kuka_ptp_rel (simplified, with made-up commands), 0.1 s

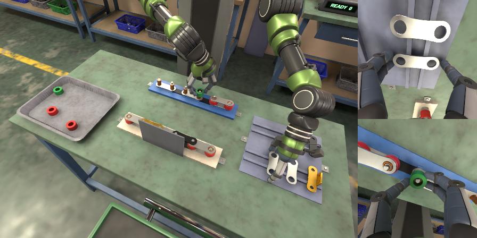R joints -39 -11 98 38 -72 106, 297 37 898, 0 0 -100, 26 -96 0, 27, tips 0 -23 145, 12 22 146, -12 22 146. L joints 14 8 70 24 -45 141, 554 309 863, -2 0 -100, 97 -23 -2, 97, tips 0 58 145, 12 -57 147, -12 -57 147. Torso joints 816. Base. Camera 884 43 1439, -62 -9 -78, -18 98 2

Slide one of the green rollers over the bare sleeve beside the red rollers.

R: PTP_REL {A1 0.01, A2 0.12, A3 -0.78, A4 0.15, A5 0.51, A6 -0.45}
R: GRIP(12.7)
L: GRIP(97.7)
